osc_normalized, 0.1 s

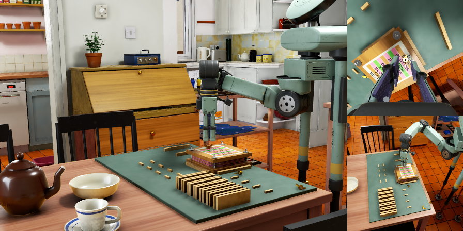R 596 101 865, 0 0 -100, -18 -98 0, 27. Base. Camera 946 1600 1199, -14 -98 -16, -99 15 -2

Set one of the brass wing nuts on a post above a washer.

[0.000, -0.001, -0.002, -0.007, -0.004, -0.003, 0.55, 0.000, 0.000, 0.000]
